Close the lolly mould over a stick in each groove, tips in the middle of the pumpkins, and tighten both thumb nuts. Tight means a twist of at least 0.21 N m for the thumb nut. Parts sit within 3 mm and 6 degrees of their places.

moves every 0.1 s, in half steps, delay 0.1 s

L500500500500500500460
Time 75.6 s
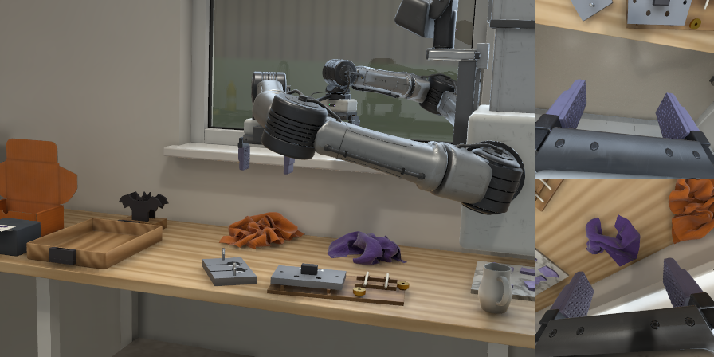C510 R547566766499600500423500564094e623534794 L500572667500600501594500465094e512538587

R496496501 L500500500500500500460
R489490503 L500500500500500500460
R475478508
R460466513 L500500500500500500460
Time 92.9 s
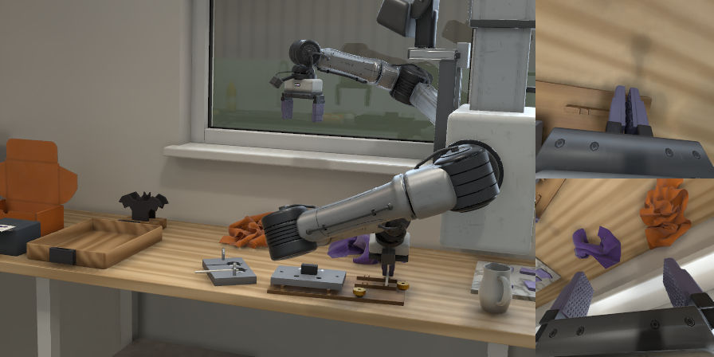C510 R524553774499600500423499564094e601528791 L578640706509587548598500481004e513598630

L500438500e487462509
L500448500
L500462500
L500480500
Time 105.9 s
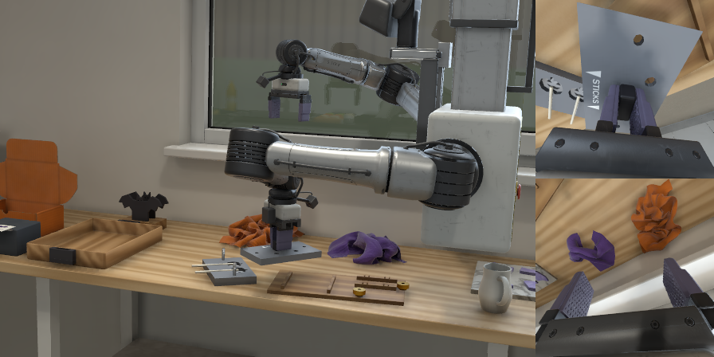C510 R514554777499600500423500564094e592528794 L509625699500600500555500417018e493557622

L439496528500430500500
L439498528502430500500
L439498528502430500500
L438500526500430500500
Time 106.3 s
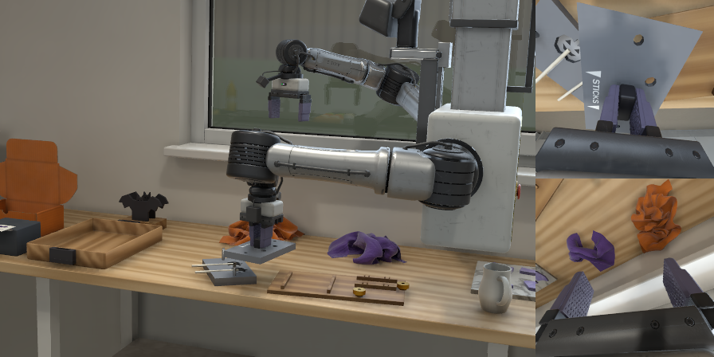C510 R514553777499600500423499564094e592528794 L496625705500600500589500454018e494559625

L439500528500432500500
L440502526500434500500
L447504524500438502500
L456502518500452502500
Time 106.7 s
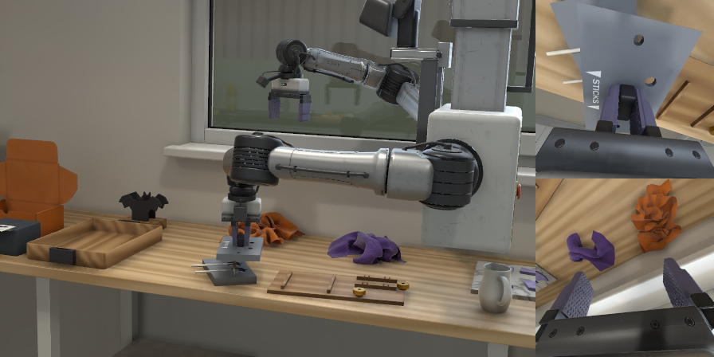C510 R514553777499600500423499564094e592528794 L485626709501600500600499496018e495561631

L472500514501468502500
L486496507502484500500
hold
hold
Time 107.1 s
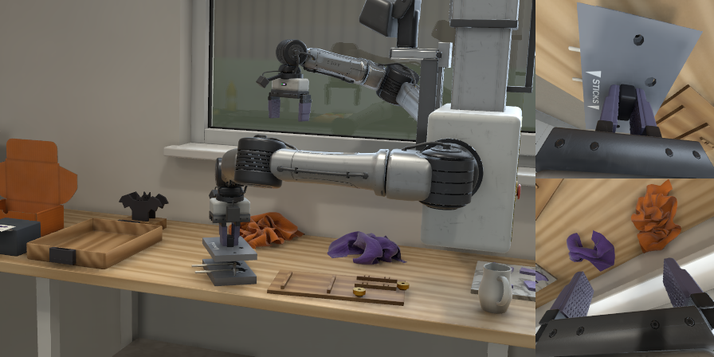C510 R514553777499600500423499564094e592528794 L478627713500600500596500528018e497563635

hold
L500498500500502500500
L500502502498502500500
L501506502498502500500
L501508502
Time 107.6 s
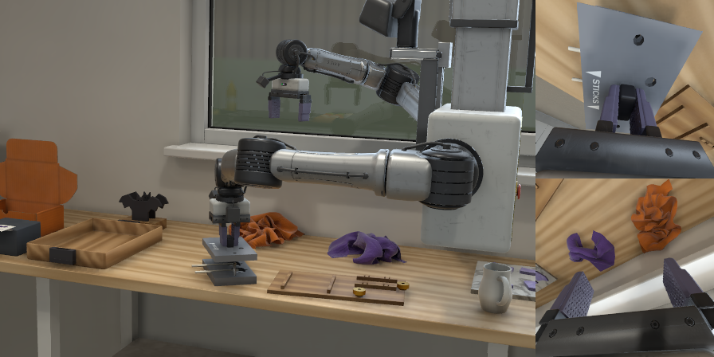C510 R514554777499600500423500564094e592528794 L478628713500600500596500527018e497563635

L500508500
L498508500
L498508500
L498508500
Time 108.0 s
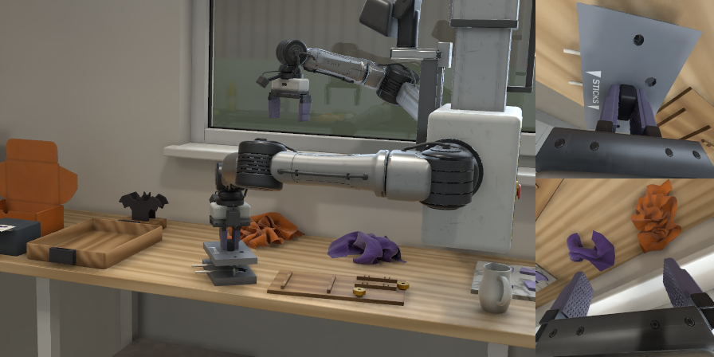C510 R514554777499600500423500564094e592528794 L478630713500600500596500526018e497565636

L498506500
L498506501
L500508502
L500508500
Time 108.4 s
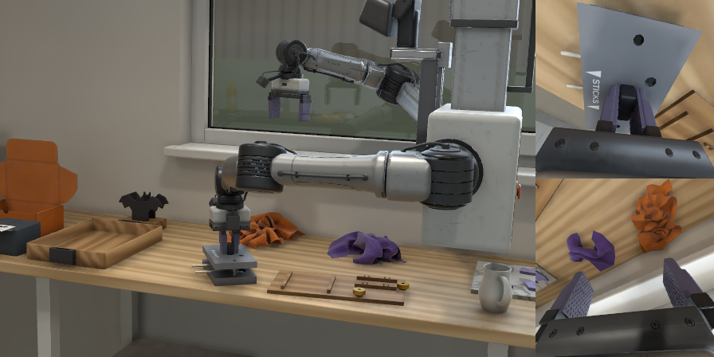C510 R514554777499600500423500564094e592528794 L478633713500600500596500526018e497566636

L500508500
L498508500
L500508502
L500506502
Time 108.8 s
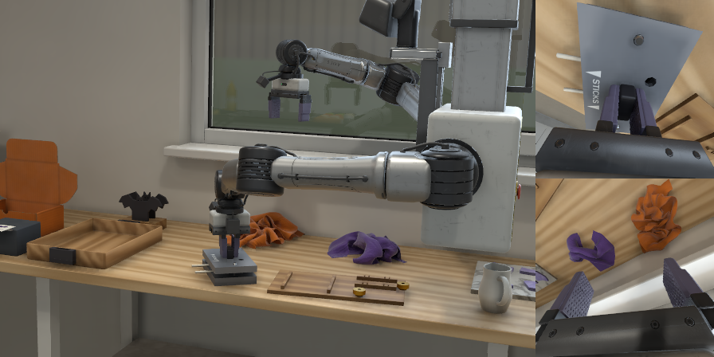C510 R514554777499600500423500564094e592528794 L478635713500600500596500526018e498568637

L500506502e501500502
L498508500e501498504
L500506500
hold
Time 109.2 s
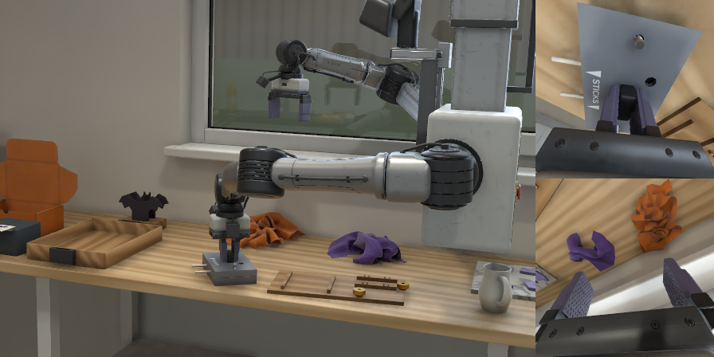C510 R514554777499600500423500564094e592528794 L478638713500600500596500526018e498569637

hold
hold
L500496500
hold
hold
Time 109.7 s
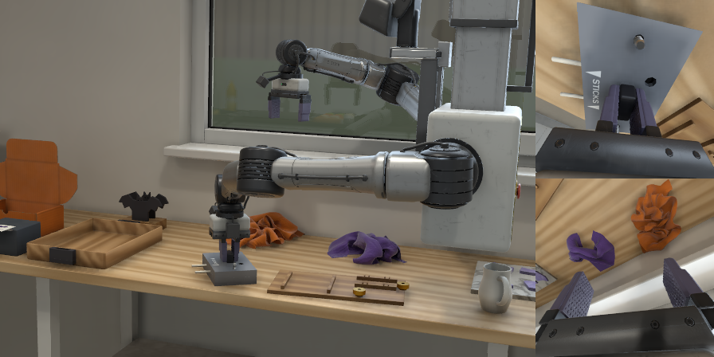C510 R514554777499600500423500564094e592528794 L478638713500600500596500526018e498568637

hold
L500500500500500500512
hold
hold
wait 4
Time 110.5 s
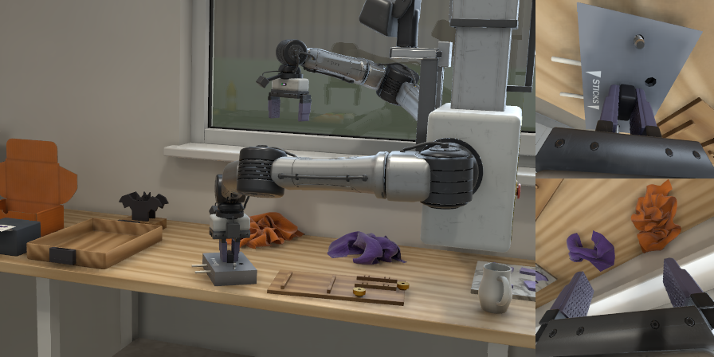C510 R514553777499600500423499564094e592528794 L478638713500600500596500526018e498568637

hold
hold
hold
L500488500500500500514
L500472500
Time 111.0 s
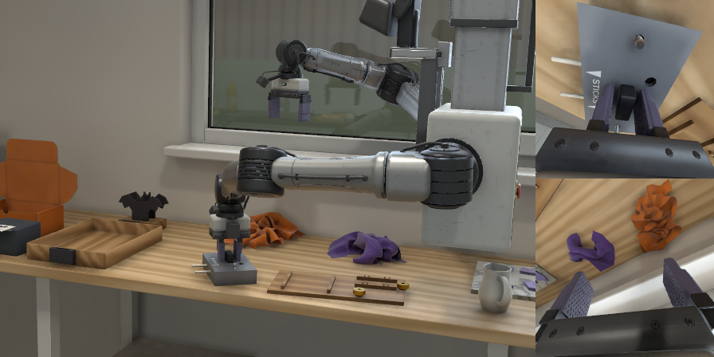C510 R514553777499600500423499564094e592528794 L478638713500600500596500526030e498568637

L502450499501500502500
L510438494505496505500
L531448485517486515500
L556470473528478521500
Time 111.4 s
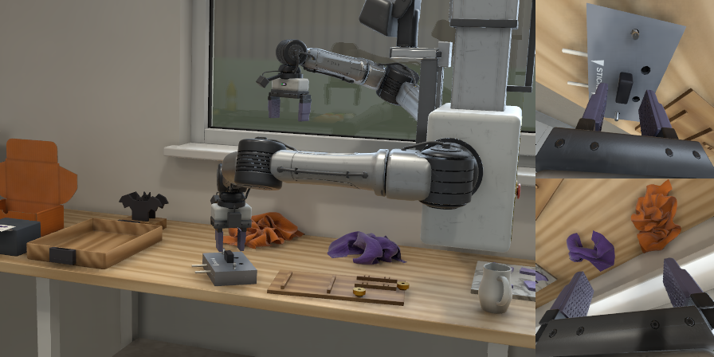C510 R514553777499600500423499564094e592528794 L479629713498600501596501527044e497563634

L580490460537470524500
L594496456544466523500
L603498452546466516500
L609498451541466508500
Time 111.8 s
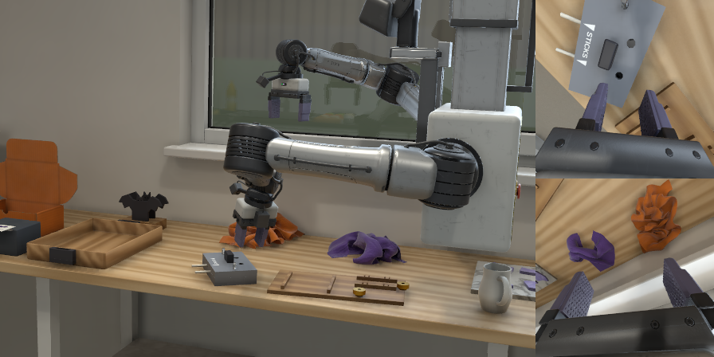C510 R514553777499600500423500564094e592528794 L493625706479595523588508547044e492554618

L610498449532466496500
L610500447522466485500
L611504443508464475500e499538489
L612510442497464470500e499532504
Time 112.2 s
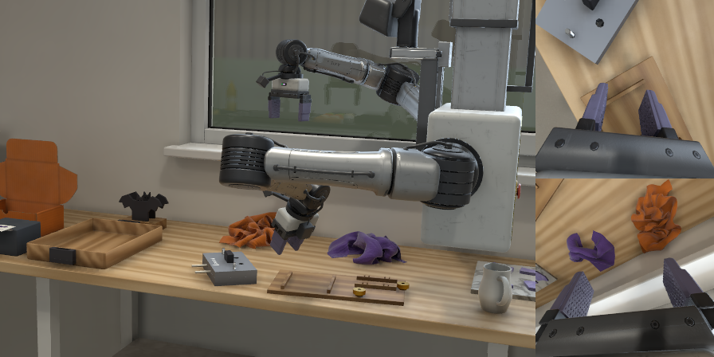C510 R514553777499600500423500564094e592528794 L515624695472588539575494566044e491560608

L614520440484464465500e502532523
L615526438473464460500e507538537
L612528440464464462500e509542548
L605528442461466467500e510540552
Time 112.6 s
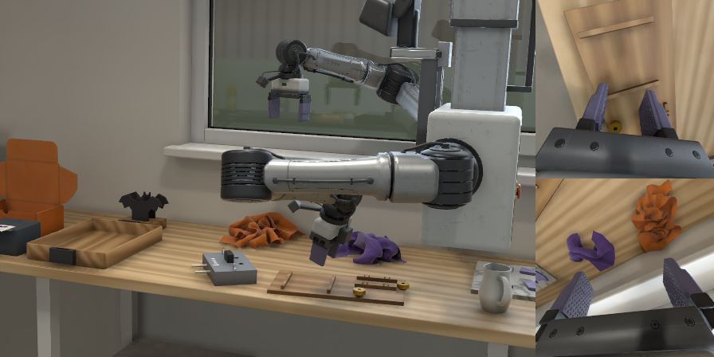C510 R514554777499600500423500564094e592528794 L535627684482594529556485582044e491567611

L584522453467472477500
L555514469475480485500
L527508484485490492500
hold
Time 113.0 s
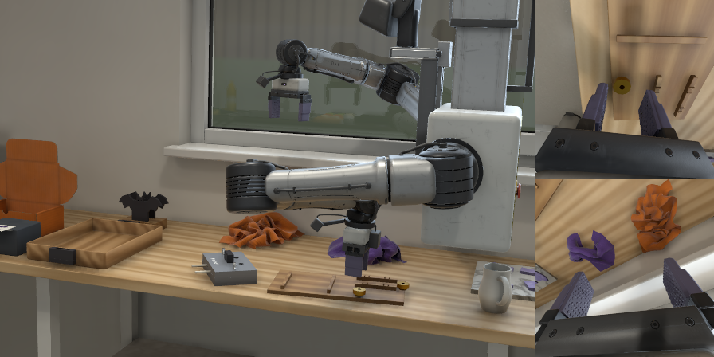C510 R514553777499600500423500564094e592528794 L554632673498600505534496594044e493574620

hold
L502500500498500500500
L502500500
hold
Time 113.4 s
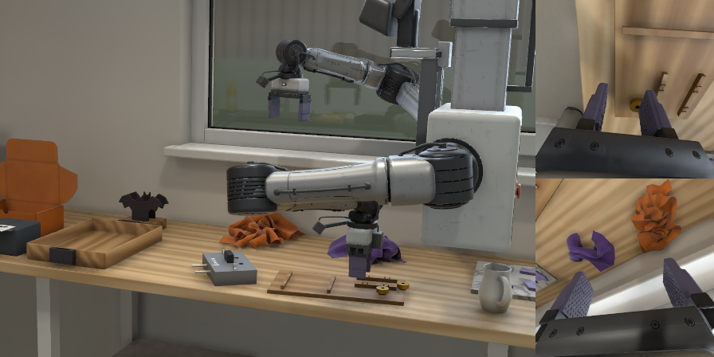C510 R514553777499600500423499564094e592528794 L556632672500600500532500595044e493575621

hold
L500490500
L500478500500502500500
L502468500500510500500
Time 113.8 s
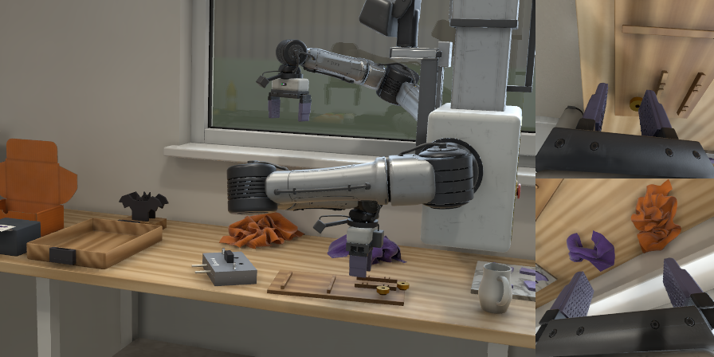C510 R514553777499600500423499564094e592528794 L556632672500600500532500595044e493574621

L508466502500522500500
L519478505500548500500
L531498510500576500500
L538514512500598500500e514488551
